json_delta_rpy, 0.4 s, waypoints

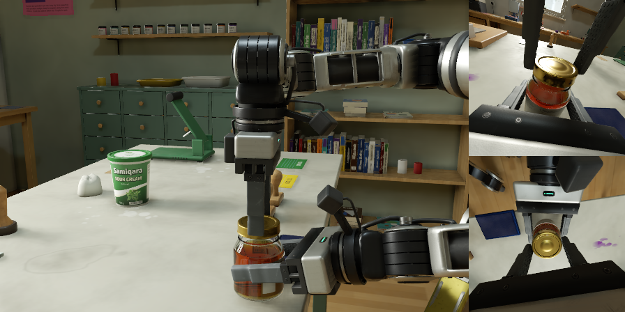R 540 -79 108, 1 1 -100, 64 77 1, 58. L 545 -87 43, 56 -80 -24, -82 -57 1, 69. Camera 863 429 325, -48 -85 -21, -87 49 -1

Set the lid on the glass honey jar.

{"right": {"position": {"x": -1.1, "y": -2.2, "z": -3.6}, "rotation": {"roll": -0.4, "pitch": 0.5, "yaw": 0.1}, "grip": 0.44}, "left": {"position": {"x": -1.0, "y": -0.4, "z": 0.0}, "rotation": {"roll": 0.6, "pitch": -0.3, "yaw": -0.1}, "grip": 0.54}}
